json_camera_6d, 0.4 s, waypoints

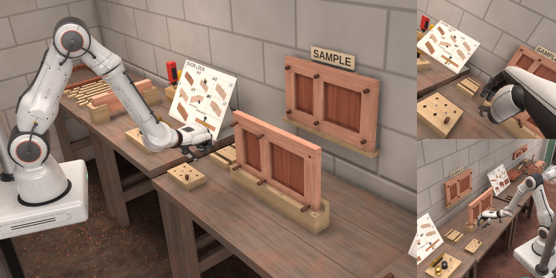R -36 53 1798, 25 62 74, 62 -69 37, 22, tips 21 45 177, 34 88 178, 9 88 178, -14 57 94, -30 55 84. Base. Camera 1044, -10 -88 -46
{"arm": {"position": [-0.036, 0.053, 1.798], "rotation": [-0.741, -0.369, 0.561, 0.623, -0.689, 0.370], "gripper": 0.022, "thumb": [0.021, 0.045, 0.177], "index": [0.034, 0.088, 0.178], "middle": [0.009, 0.088, 0.178], "ring": [-0.014, 0.057, 0.094], "little": [-0.030, 0.055, 0.084]}, "base": [0.000, 0.000, 0.000]}

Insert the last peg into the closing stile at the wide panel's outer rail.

{"arm": {"position": [-0.084, 0.089, 1.857], "rotation": [-0.918, 0.088, 0.386, 0.276, -0.556, 0.784], "gripper": 0.022, "thumb": [0.021, 0.046, 0.177], "index": [0.034, 0.088, 0.178], "middle": [0.009, 0.089, 0.178], "ring": [-0.014, 0.057, 0.094], "little": [-0.030, 0.055, 0.084]}, "base": [0.000, 0.000, 0.000]}
